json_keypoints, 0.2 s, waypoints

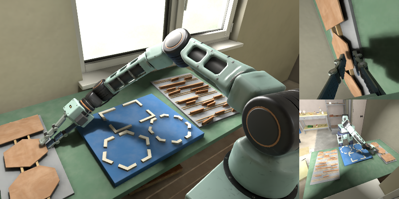R 643 275 38, 10 84 -53, -6 -53 -85, 22. Base. Camera -25 387 620, 61 -57 -55, -66 -75 4
{"arm": {"points": [630.7, 173.9, 102.7, 643.9, 285.8, 56.3, 641.4, 263.4, 20.7]}, "base": [0.0, 0.0, 0.000]}

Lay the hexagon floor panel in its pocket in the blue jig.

{"arm": {"points": [632.8, 191.9, 104.6, 645.6, 300.4, 52.4, 643.8, 283.6, 26.4]}, "base": [-0.5, -0.1, 0.000]}
